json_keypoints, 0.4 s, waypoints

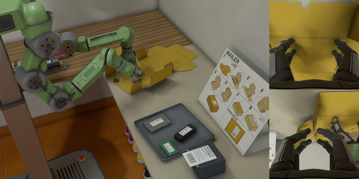R 511 -110 100, 63 14 -76, -23 97 0, 15, tips 19 -16 146, 18 15 146, -18 16 146, -18 -16 146. L 521 52 17, -4 -1 -100, -22 98 0, 112, tips 19 64 147, 18 -64 147, -18 -64 146, -18 66 146. Base. Camera -62 -1528 1134, 29 75 -59, 90 -42 -10
{"right": {"points": [435.9, -127.0, 191.7, 515.3, -126.7, 100.0, 507.3, -92.6, 99.9], "thumb": [18.5, -15.6, 146.3], "index": [18.4, 15.5, 146.1], "middle": [-18.4, 16.0, 146.4], "ring": [-18.4, -15.7, 146.3]}, "left": {"points": [525.7, 53.0, 136.6, 506.5, 115.9, 16.5, 535.7, -12.7, 16.9], "thumb": [18.7, 64.0, 146.7], "index": [18.4, -64.0, 146.7], "middle": [-18.4, -64.0, 146.3], "ring": [-18.4, 65.7, 146.1]}, "base": [0.0, 0.0, 0.000]}

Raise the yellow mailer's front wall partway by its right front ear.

{"right": {"points": [437.5, -125.5, 169.6, 515.1, -121.9, 77.1, 509.0, -95.0, 77.2], "thumb": [18.5, -11.5, 146.3], "index": [18.4, 11.5, 146.1], "middle": [-18.4, 11.0, 146.4], "ring": [-18.4, -11.7, 146.3]}, "left": {"points": [526.8, 54.1, 123.6, 504.2, 116.6, 3.9, 533.2, -11.9, 3.8], "thumb": [18.6, 64.5, 146.7], "index": [18.4, -63.6, 146.5], "middle": [-18.4, -63.5, 146.8], "ring": [-18.4, 57.6, 148.5]}}
